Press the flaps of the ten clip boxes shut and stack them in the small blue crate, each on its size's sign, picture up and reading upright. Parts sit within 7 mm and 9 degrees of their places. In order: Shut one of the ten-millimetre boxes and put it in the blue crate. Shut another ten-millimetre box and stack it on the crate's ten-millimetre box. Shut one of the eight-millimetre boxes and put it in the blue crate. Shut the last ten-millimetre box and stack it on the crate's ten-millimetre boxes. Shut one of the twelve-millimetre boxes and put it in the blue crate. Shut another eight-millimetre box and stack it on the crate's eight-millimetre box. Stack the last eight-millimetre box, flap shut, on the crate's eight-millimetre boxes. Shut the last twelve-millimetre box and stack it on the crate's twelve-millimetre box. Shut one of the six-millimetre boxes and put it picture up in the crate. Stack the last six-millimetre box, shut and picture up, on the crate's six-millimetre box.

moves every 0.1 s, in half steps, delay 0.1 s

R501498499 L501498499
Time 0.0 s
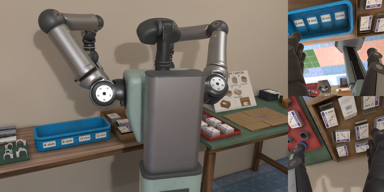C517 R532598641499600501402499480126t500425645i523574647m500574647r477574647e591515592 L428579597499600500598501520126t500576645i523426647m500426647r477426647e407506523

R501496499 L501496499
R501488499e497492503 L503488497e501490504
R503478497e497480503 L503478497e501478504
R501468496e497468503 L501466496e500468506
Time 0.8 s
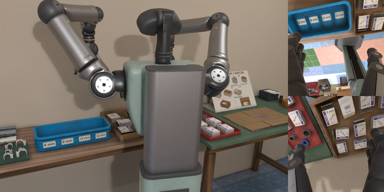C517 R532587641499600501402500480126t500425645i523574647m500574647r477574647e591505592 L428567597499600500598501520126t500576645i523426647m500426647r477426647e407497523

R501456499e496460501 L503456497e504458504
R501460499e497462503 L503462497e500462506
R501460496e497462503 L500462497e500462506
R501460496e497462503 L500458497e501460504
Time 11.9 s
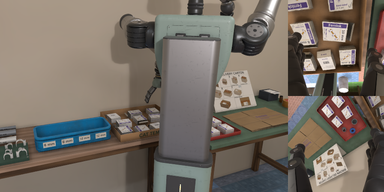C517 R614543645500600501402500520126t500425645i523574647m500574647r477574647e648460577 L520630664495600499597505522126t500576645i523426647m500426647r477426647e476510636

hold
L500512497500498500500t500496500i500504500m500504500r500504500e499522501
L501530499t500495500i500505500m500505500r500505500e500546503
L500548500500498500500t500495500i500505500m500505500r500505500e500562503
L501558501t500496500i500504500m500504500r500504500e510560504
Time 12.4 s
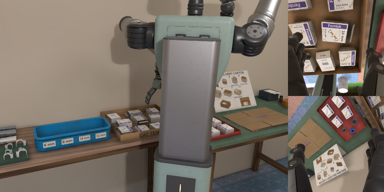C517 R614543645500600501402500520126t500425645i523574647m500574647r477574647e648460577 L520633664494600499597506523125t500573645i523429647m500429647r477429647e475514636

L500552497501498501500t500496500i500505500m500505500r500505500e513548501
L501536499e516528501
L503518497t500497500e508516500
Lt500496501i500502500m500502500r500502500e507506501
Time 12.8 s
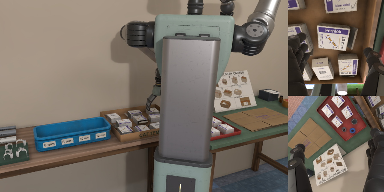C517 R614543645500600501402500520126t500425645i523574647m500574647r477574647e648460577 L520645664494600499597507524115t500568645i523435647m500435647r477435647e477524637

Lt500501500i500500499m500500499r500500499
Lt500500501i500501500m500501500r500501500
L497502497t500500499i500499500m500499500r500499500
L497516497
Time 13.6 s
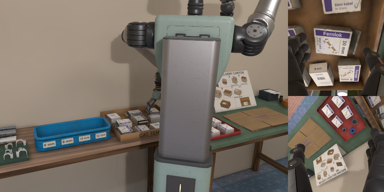C517 R614543645500600501402500520126t500425645i523574647m500574647r477574647e648460577 L520651664494600499597507524112t500566645i523436647m500436647r477436647e478528637

L500534497t500498500i500501500m500501500r500501500
L499518499501500499500t500494500i500505500m500505500r500505500
Lt500491500i500508500m500508500r500508500e496514496
L497496497500500497500t500489500i500511500m500511500r500511500
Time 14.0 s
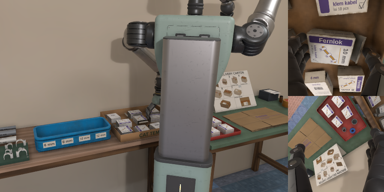C517 R614543645500600501402500520126t500425645i523574647m500574647r477574647e648460577 L520659664494600499597506524109t500564645i523437647m500437647r477437647e479535636

L496496496501500496500t500493500i500511500m500511500r500511500e484510496
L496494499501500496500t500505500i500512500m500512500r500512500e484508496
L494496497501500496500t500505500i500499500m500499500r500499500
L496496496501500496500t500500501i500498500m500498500r500498500
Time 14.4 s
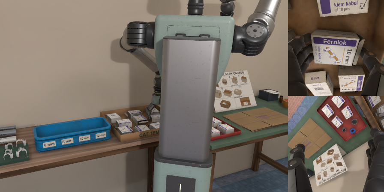C517 R614543645500600501402499520126t500425645i523574647m500574647r477574647e648460577 L519658664496600500597504523090t500557645i523449647m500449647r477449647e475537635

L494496494501500496500t500489501i500503500m500503500r500503500
L493496496t500487501i500507500m500507500r500507500
L493498496t500489500
L494498497t500491500i500506500m500506500r500506500
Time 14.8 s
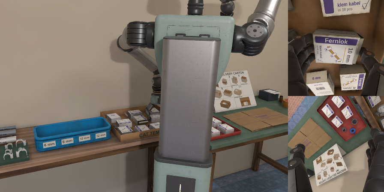C517 R614543645500600501402500520126t500425645i523574647m500574647r477574647e648460577 L518658663499600501597501523085t500554646i523451647m500451647r477451647e471537634

Li500505500m500505500r500505500
Lt500493500i500506500m500506500r500506500
Lt500491500i500506500m500506500r500506500
Li500506500m500506500r500507500
hold
L500494497r500506500
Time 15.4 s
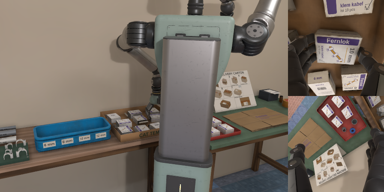C517 R614543645500600501402500520126t500425645i523574647m500574647r477574647e648460577 L517658663499600500597501523080t500552646i523454647m500454647r477454647e471537634

L500478497
L499456499t500492500i500505500r500505500
L496426499500492500500m500505500
L489404492500482500500
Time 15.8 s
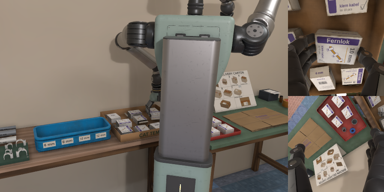C517 R614543645500600501402500520126t500425645i523574647m500574647r477574647e648460577 L517652663499600501597501524080t500552646i523455647m500454647r477454647e469534634

L460408472500466500500i500504500
L426430450499452501500t500492500
L404462438497446500500m500504500
L394488434499446499500
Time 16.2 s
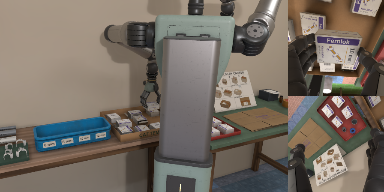C517 R614543645500600501402499520126t500425645i523574647m500574647r477574647e648460577 L506634656499600500586501551080t500552645i523455647m500455647r477454647e454524629

L390502430500444500500e401498430
L394502431499442501500
L397500431497440500500
L396500430499438499500
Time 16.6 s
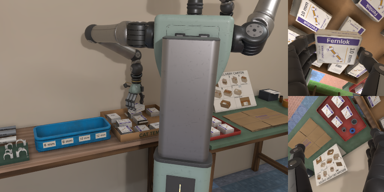C517 R613543645500600501402500520126t500425645i523574647m500574647r477574647e648460577 L482634641499600500556501583080t500552645i523455647m500454647r477454647e432523613

L396498430500438500500
L393498430499438501500
L394500431499442501500
L396500433500444500500
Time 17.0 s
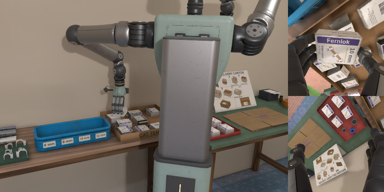C517 R613543645500600501402500520126t500425645i523574647m500574647r477574647e648460577 L459635625500600499512501599080t500552645i523455647m500454647r477454647e414523588

L396500433500446500500
L396500433499452501500e478496382
L400500434499458501500e487502384
L410500441501466501500e495496401
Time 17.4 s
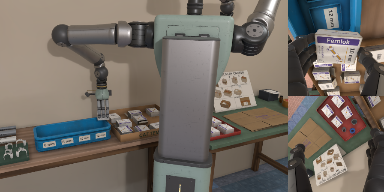C517 R613543645500600501402500520126t500425645i523574647m500574647r477574647e648460577 L436635609500600499473501596080t500552645i523455647m500454647r477454647e406522560

L430500455501478501500e500490434
L454498470499486501500e502496466
L477498483499492501500
L489498492
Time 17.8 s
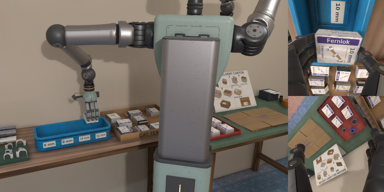C517 R613543645500600501402500521126t500425645i523574647m500574647r477574647e648460577 L422635600500600499458501591080t500552645i523455647m500454647r477454647e406521544

L494498494
hold
hold
hold
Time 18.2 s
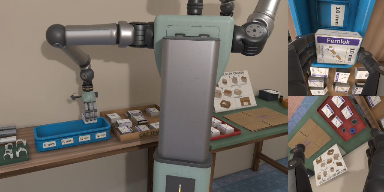C517 R613543645500600501402500520126t500425645i523574647m500574647r477574647e648460577 L421635599500600499457501590080t500552645i523455647m500454647r477454647e406521542

hold
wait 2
L504498499
hold
hold
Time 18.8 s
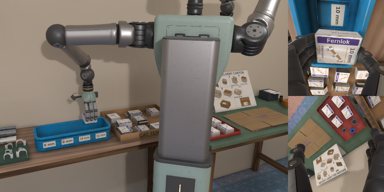C517 R613543645500600501402500520126t500425645i523574647m500574647r477574647e648460577 L421635599500600499458501591080t500552645i523455647m500454647r477454647e406521542

hold
L490500487501498499500
L474504475
L460512458501498501500
Re496500504 L452524451503496503500e505500463
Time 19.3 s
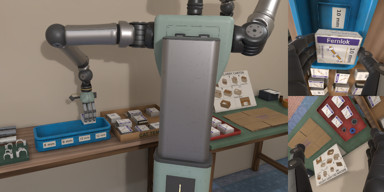C517 R613543645500600501402500520126t500425645i523574647m500574647r477574647e648460577 L418636597500600499457501590080t500552645i523455647m500454647r477454647e406520540

Re496500504 L467548465e501510493
L487570485e496518527
L499570499e494516555
L501558501t500494500i500503500m500503500r500503500e494504564
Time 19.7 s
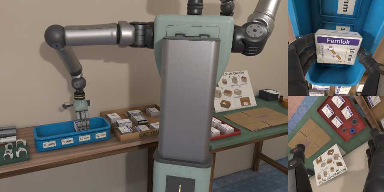C517 R613543645500600501402500520126t500425645i523574647m500574647r477574647e648460577 L411647590499600500455500589080t500552645i523455647m500454647r477454647e407522538

L504540496t500498500i500501500m500501500r500501500e497498555
L504524493t500501500i500499500m500499500r500499500e498496537
L503508494e499494521
Lt500501500i500499500m500499500r500499500e499494513
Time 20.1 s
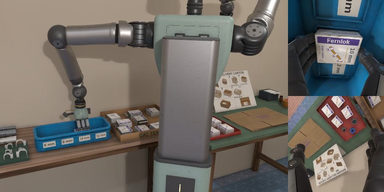C517 R613544645500600501402500520126t500425645i523574647m500574647r477574647e648460577 L411657590499600500455499590081t500553645i523454647m500454647r477454647e406522549

L503498500t500501500i500498500m500498500r500498500
L501498501499500499500t500503500i500496500m500497500r500497500
Li500497500m500497500r500497500
L501498499t500502500
